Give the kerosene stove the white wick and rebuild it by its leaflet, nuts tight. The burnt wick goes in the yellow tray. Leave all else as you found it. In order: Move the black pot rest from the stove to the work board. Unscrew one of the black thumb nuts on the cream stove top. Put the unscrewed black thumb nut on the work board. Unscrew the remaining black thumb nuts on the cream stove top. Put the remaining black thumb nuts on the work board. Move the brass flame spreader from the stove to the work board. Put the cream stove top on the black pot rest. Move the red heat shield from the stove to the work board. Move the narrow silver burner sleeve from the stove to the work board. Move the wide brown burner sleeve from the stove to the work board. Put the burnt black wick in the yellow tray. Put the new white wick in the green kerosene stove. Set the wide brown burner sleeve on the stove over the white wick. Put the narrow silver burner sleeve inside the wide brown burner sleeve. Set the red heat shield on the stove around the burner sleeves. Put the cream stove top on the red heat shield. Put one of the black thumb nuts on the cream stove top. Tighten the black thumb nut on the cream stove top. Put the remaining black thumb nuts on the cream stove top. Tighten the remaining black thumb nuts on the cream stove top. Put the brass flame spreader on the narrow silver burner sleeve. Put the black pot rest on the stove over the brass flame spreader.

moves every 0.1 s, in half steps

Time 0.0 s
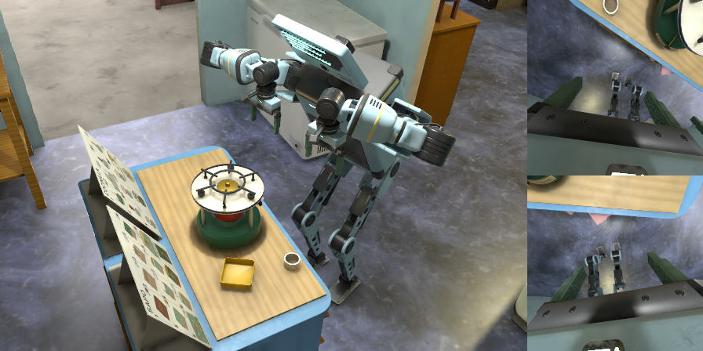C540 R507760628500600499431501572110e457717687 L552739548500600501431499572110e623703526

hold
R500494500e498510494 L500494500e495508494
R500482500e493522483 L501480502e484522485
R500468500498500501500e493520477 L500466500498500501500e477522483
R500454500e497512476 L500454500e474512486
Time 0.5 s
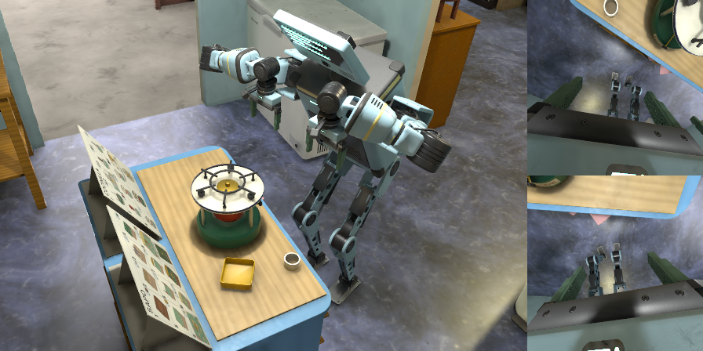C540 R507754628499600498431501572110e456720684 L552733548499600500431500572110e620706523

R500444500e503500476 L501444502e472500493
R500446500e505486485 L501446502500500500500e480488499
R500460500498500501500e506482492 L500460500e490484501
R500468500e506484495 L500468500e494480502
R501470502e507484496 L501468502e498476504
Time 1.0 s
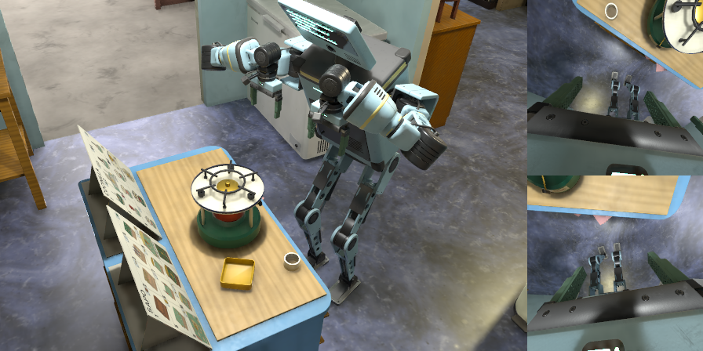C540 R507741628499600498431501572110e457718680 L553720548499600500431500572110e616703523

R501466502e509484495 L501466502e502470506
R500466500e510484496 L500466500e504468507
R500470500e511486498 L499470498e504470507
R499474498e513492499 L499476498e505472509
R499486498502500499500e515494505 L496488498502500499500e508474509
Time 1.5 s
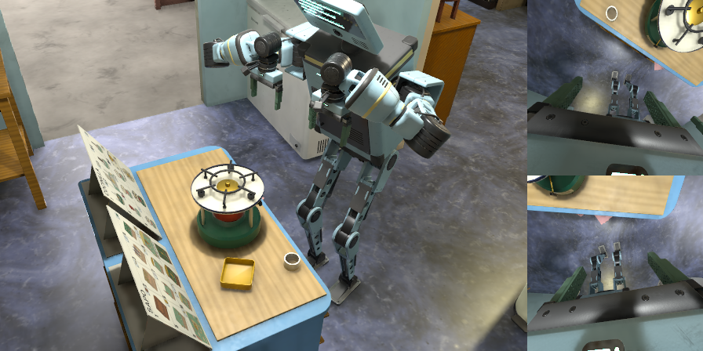C540 R507733628499600498431501572110e460714680 L553712548499600500431500572110e616694525

R499500498503500497500 L496502498
L499508498502500499500
hold
hold
hold
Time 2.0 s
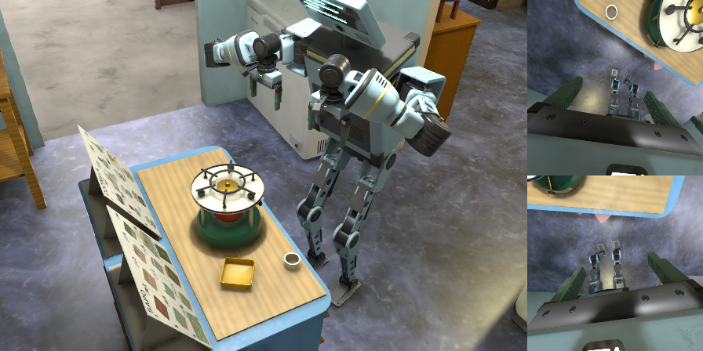C540 R507734628500600499431501572110e461714681 L552713547500600501431499572110e617693526

B501501499
B504504495
B510510489
B517517481
B524522474
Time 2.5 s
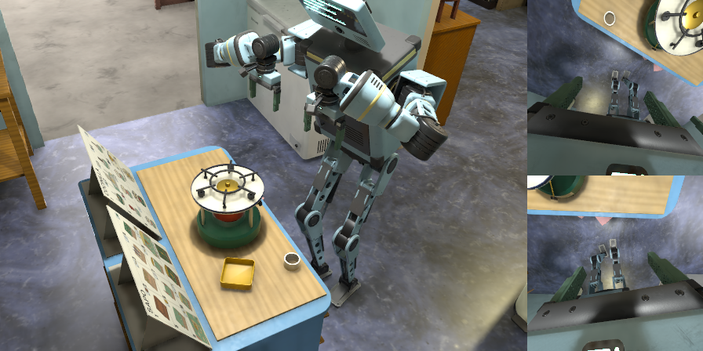C540 R506733625500600499434501575110e462714679 L547712543500600500434500575110e613693519

L499502493 B529527469
B532530466
R499500498 B534532463
B535533462
B535532462
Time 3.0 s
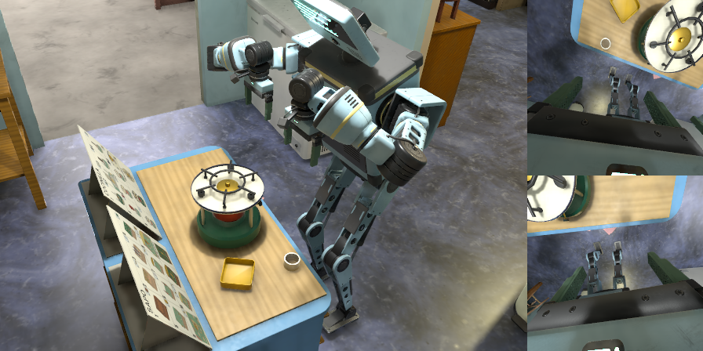C540 R500734612500600499445501583110e464714672 L530713524500600501445499584110e592693494

B533530464
B530528467
B526524472
B521519477
B514514484
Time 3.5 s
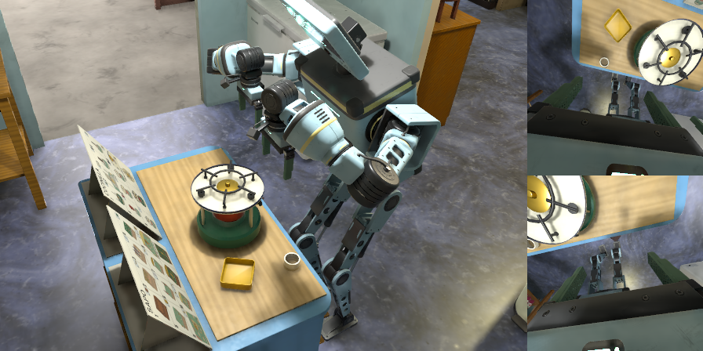C540 R494734603500600499454501589110e464714666 L515713513500600501454499589110e571693474

B508508491
hold
hold
hold
hold
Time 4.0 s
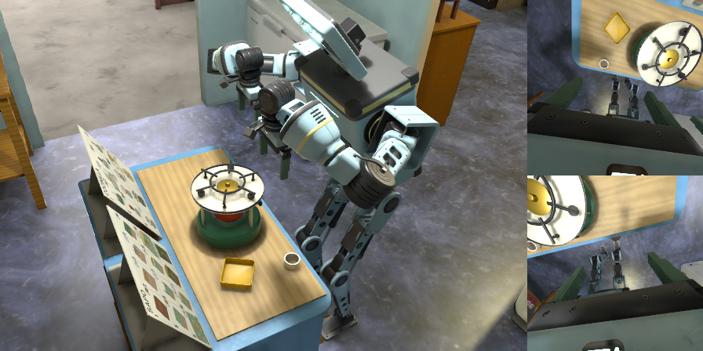C540 R493734602500600499455501589110e464714666 L512712512500600501455500590110e568693472

hold
hold
hold
R506500500500502497500
R510502499499504493500
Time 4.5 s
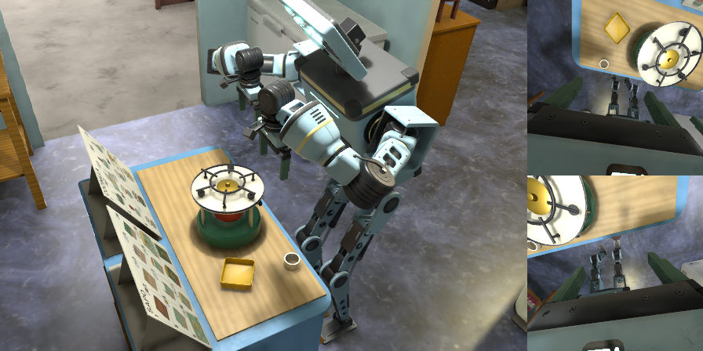C540 R494734602501600499456502590110e464714666 L512713512500600501455499590110e568693472

R514504495499504490500
R520504496501506486500e500498503
R526504496501510480500e501496504
R531502496501512477500e501500504
R537502494502514475500e500502503
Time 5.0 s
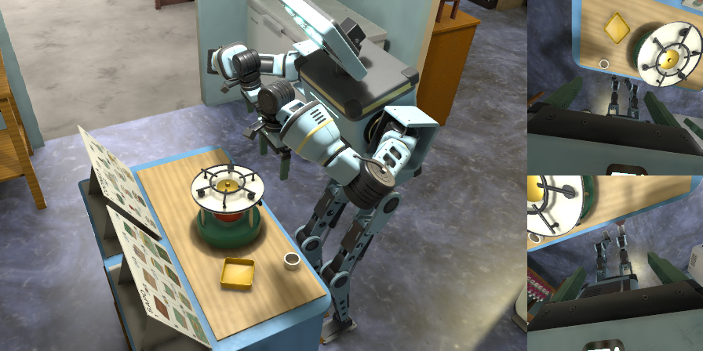C540 R500735601518598499464508593110e464714666 L512712512500600501455499590110e568693472

R540500491503516470500e501502504
R543496491505518466500e501504504
R549490492505522463500e501502507
R552488489510526460500e500506506
R552478486513528457500e501504504
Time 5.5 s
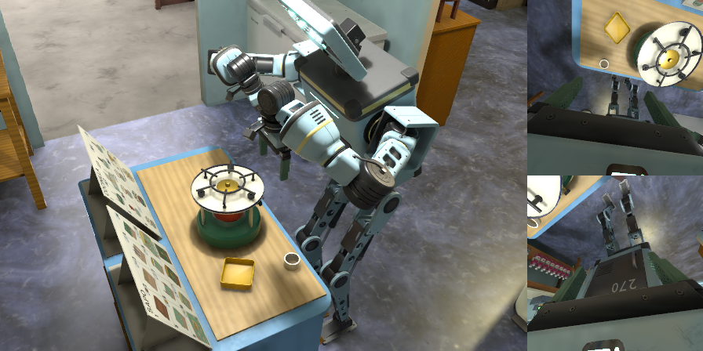C540 R512733598546589498485510598110e465715667 L512713512500600501455499590110e568693472

R552470484514532453500e502504506
R551464479519534449500e501506510
R546454476523536445500e501506507
R539444471526540442500e502506509
R529440464531542438500e502508511
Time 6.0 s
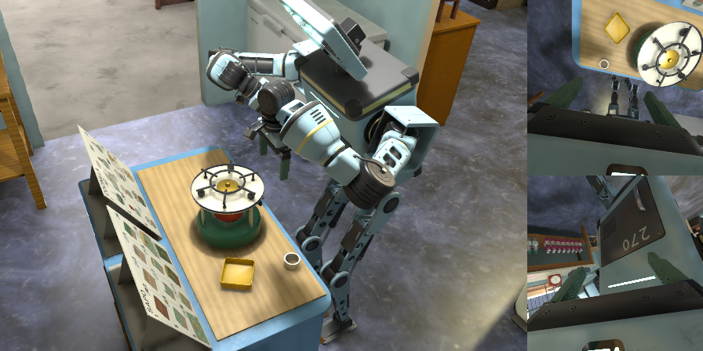C540 R526720591584553489522485596110e465716669 L512713512500600501455499590110e568693472

R518434457537542436500e501506510
R502428451541542435500e502506509
R485428444546542431500e502508509
R469430437549542425500e502508511
R449438430553542421500e502508511
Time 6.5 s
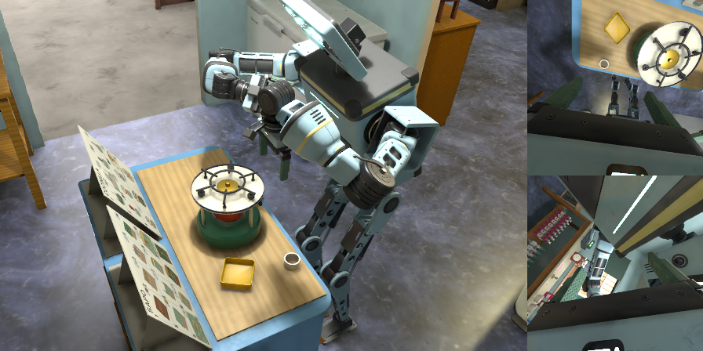C540 R524703578594506466529435570110e465718671 L512713512500600501455499590110e568693472

R428446427558540420500e502506511
R410460425559538416500e502508511
R393478424561538412500e503510513
R377496427561536409500e503508513
R365520435560536405500e503508513
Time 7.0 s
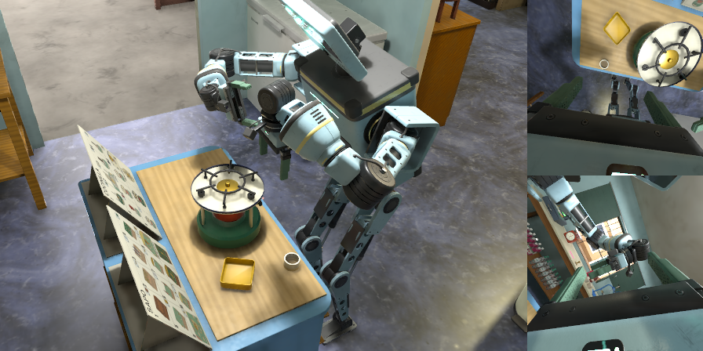C540 R494694556557469424467407513110e466719674 L512712512500600501455499590110e568693472

R359546443560536402500e503508513
R357566452559534400500e504504510
R365578464556534403500
R381580477553536411500
R404572488548534424500
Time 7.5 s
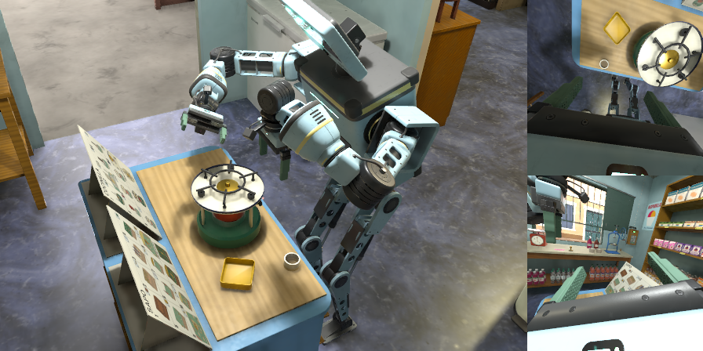C540 R458713545504489401406467500110e467720677 L512713512500600501455499590110e568693472

R428558497544532438500
R446544502540530449500
R463536509538528456500e499480498
R473534515537526460500e499484496
R483534523537524460500
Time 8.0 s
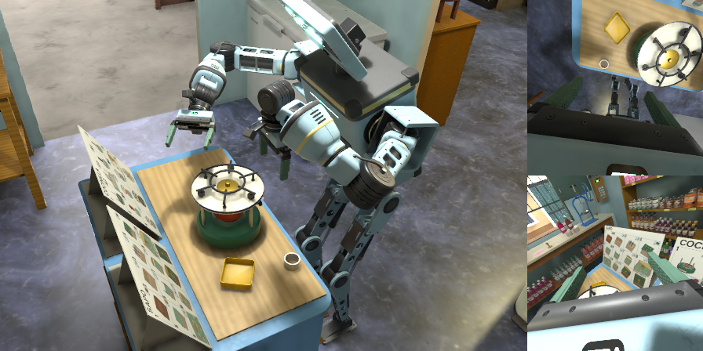C540 R446724547483525405402506520110e466714677 L512713512500600501455499590110e568693472

R488532529535524461500
R496532535536524463500
R503530540536524466500
R510526545536522468500
R517524549535520470500e502478499
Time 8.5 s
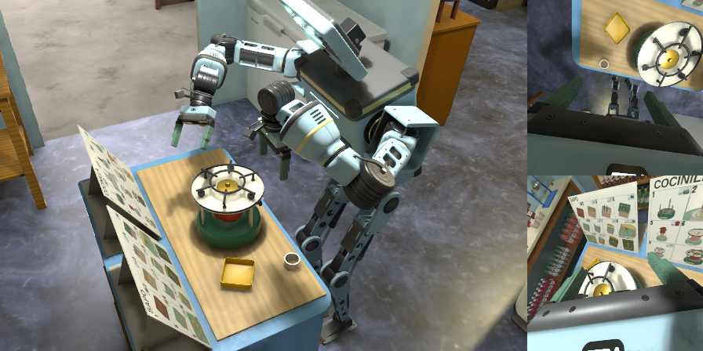C540 R446733559478564426418529549110e467706676 L512713512500600501455499590110e568693472

R521520551536520471500e500482497
R522516552534520472500e500484494
R526510554533518477500
R528506556533516479500
R528506556533514479500
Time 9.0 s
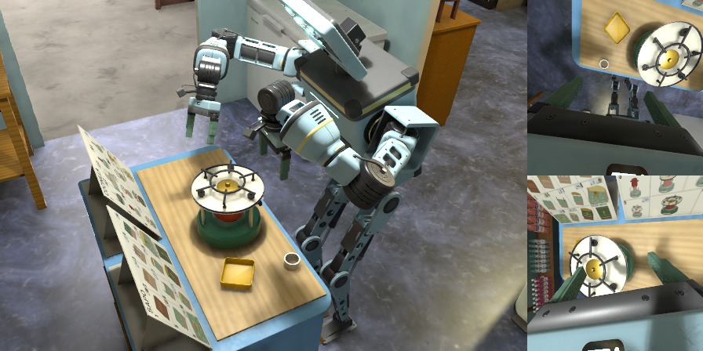C540 R453736574485587454435527571110e467701676 L512713512500600501455499590110e568693472

R526500554530514482500
R525496553529514485500
R525494550528512486500
R525492547525510489500
R523492544523508490500e502492499
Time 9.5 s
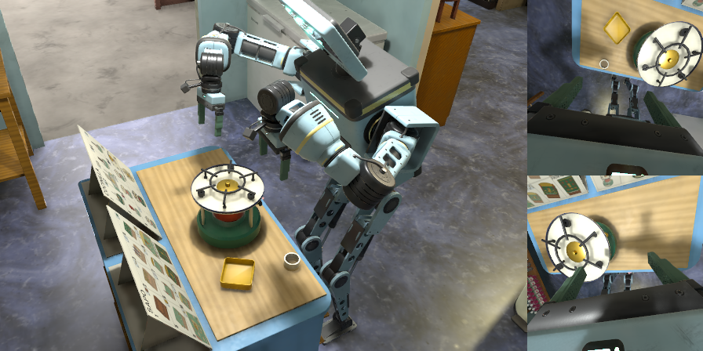C540 R460735588493597478447515584110e468695676 L512713512500600501455499590110e568693472

R520490541522508492500e500496497
R516490536520508493500
R515490532517506493500
R514490528514504495500
R511492525513504497500
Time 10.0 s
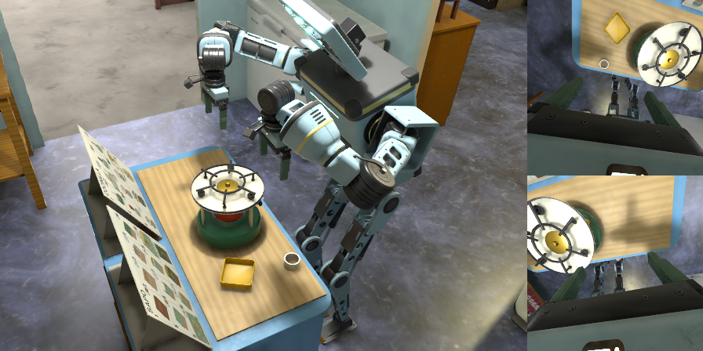C540 R465732597498600495453504588110e468693676 L512713512500600501455499590110e568693472

R509494519510504496500
R506494513506502498500
R504496510504500499500
hold
hold
hold
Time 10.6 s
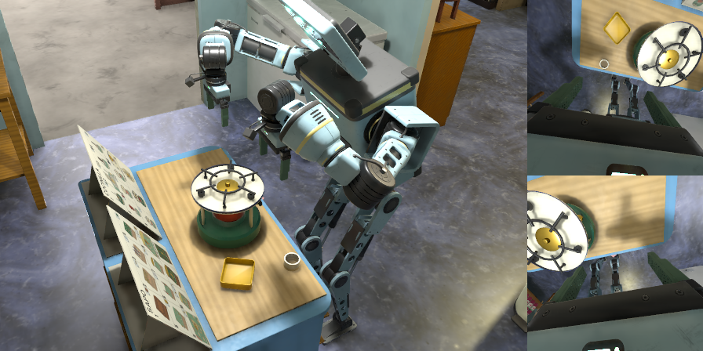C540 R466731600500600500454500589110e469692676 L512713512500600501455499590110e568693472

R509506486500502500460
R520512472500502500460
R537522451500500500460
R550532432500500500460
R557538423501500502460
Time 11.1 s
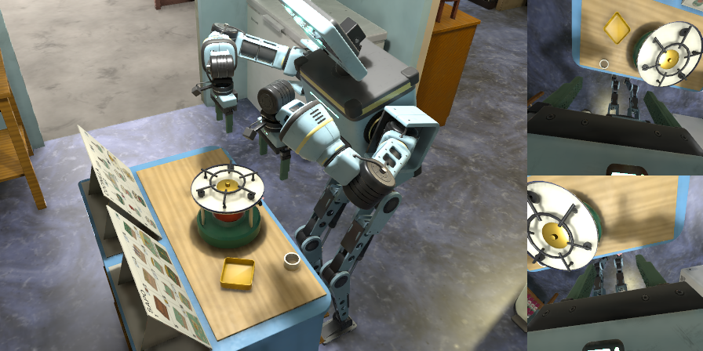C540 R474736590500600500455500589064e467693666 L512712512500600501455500590110e568693472

R561538418500500500464
R562538416e500502409
R561540418500500500500
R557540423
R553542430
